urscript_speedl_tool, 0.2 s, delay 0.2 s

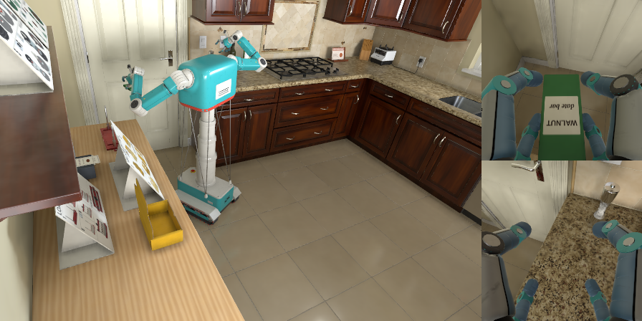R -109 672 2756, -61 60 52, 78 57 26, 89, tips 0 -51 123, 52 0 123, 0 52 123, -52 0 123. L -749 859 2217, -53 62 58, 24 -54 81, 63, tips 0 37 123, 37 0 123, 0 -40 123, -40 0 123. Base. Camera 1029, 5 55 83, 100 -9 0

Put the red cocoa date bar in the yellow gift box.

speedl(in_tool([0.000, 0.000, 0.000, 0.00, 0.00, 0.00]), a=5) # right
rq_move(74) # right
set_thumb([0.000, 0.000, 0.000]) # right
set_index([0.000, 0.000, 0.000]) # right
set_middle([0.000, 0.000, 0.000]) # right
set_ring([0.000, 0.000, 0.000]) # right
speedl(in_tool([0.000, -0.003, -0.007, 0.00, 0.00, 0.00]), a=5) # left
rq_move(157) # left
set_thumb([0.000, 0.000, 0.000]) # left
set_index([0.000, 0.000, 0.000]) # left
set_middle([0.000, 0.000, 0.000]) # left
set_ring([0.000, 0.000, 0.000]) # left
set_base([-0.072, -0.015, 0.38])
